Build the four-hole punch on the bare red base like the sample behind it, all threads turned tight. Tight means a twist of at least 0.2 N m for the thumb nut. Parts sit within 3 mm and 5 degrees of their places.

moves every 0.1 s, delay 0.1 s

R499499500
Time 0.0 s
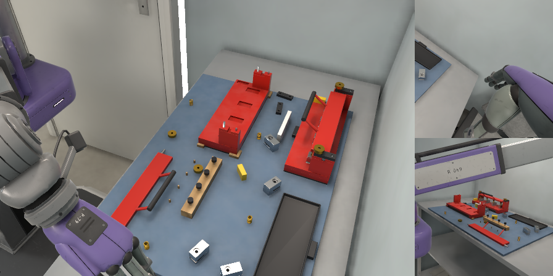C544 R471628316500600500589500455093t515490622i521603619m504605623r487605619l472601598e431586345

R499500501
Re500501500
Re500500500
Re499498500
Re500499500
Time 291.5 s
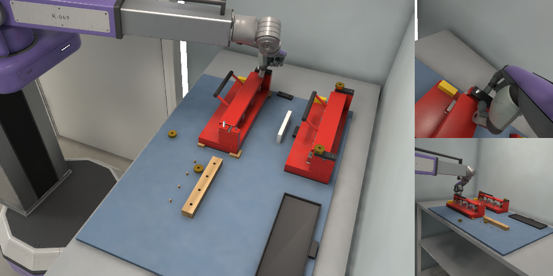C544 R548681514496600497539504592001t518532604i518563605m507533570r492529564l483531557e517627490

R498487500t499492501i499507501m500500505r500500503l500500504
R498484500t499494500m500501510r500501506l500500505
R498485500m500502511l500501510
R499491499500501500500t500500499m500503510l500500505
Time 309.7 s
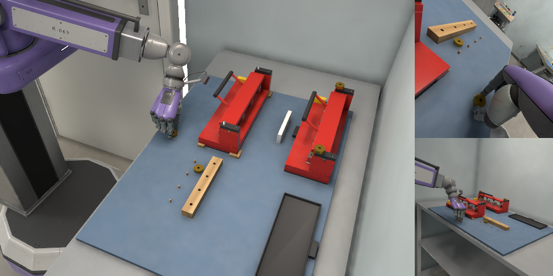C544 R475699462500600500465500406006t515528622i516563622m506534581r492530574l483531566e457642491

Rm500499496r500499496l501499496
Rm500499496r500499496l501500497
R500495499500499499500m500499496r500499496l501500497
R502489498500497499500m500499496r500499496
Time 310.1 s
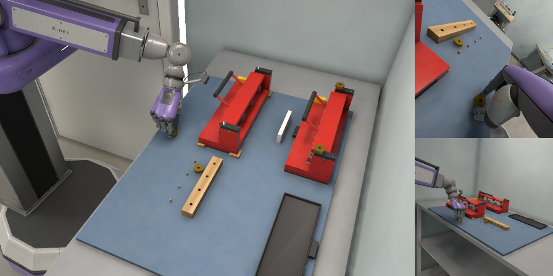C544 R475699462500600500465500406005t515527622i516563622m506532577r492529570l484530561e457642491

R507478496500491500500
R514469494500484500500t502512496m500500497r500500497l500501499
R520460491500477500500
R525455489500472500500
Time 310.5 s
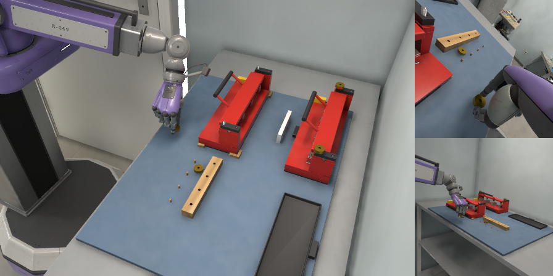C544 R478691461500600500477500403005t515527622i516563622m507532572r492528567l484530558e456635491

R527454488500470499500m500501498r500501497
R528456488500469499500
R528463488500468499500
R527474488500468499500
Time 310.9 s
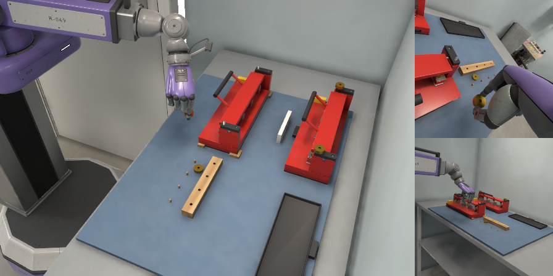C544 R489673457500600501518501402005t515527622i516563622m507532570r492529565l483531557e456620486

R528485488500468498500
R528494487500468498500
R528499487500468499500
R528501488500469499500
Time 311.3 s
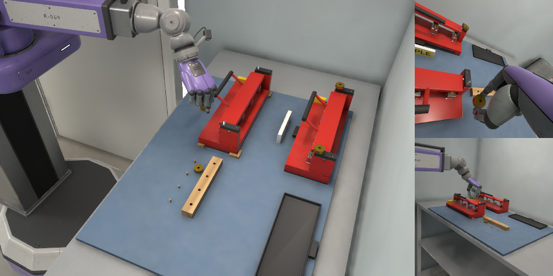C544 R501665452500600501559501419005t515527622i516563622m507533570r492529565l483531557e457615477

R525504489500472499500
R520507491500477499500
R512509495501485499500
R506508497501493499500
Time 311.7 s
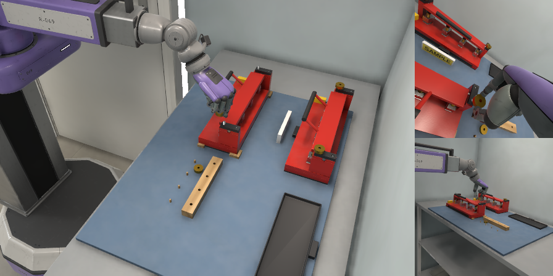C544 R511667448499600500585500448005t515527622i516563622m507533570r492529565l483531557e462616467

R501505499
hold
R499499500500500499500
hold
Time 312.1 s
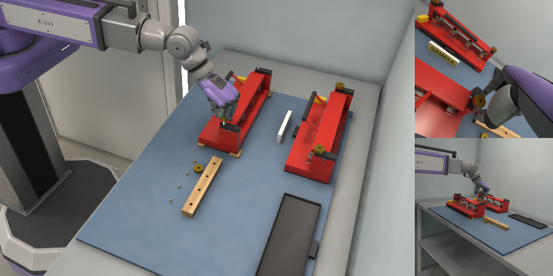C544 R513669447500600501589500454005t515527622i516563622m507533570r492529565l483531557e463618464

R499499499
R499501499501500500500
R500503498
R500505498502500501500
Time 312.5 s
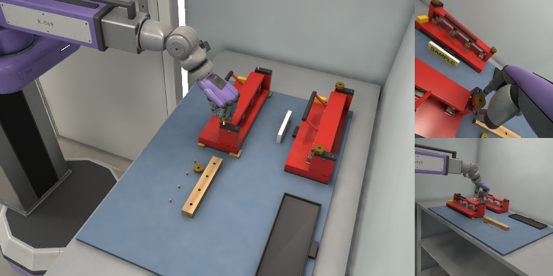C544 R513670447501600501589500454005t515527622i516563622m507533570r492529565l483531557e462618464

R500507499
R499507499
hold
hold
